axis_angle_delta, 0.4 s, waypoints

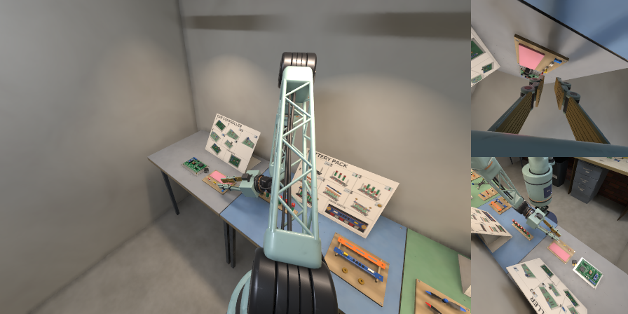R 557 -362 76, 88 17 -44, -26 95 -16, 29. Base. Camera 36 144 833, 51 -60 -61, -76 -65 0

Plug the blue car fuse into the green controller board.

position: -1.5 0.3 -2.9; rotation: 0.60 0.35 -0.72 14.0
base: -0.1 0.0 0.0
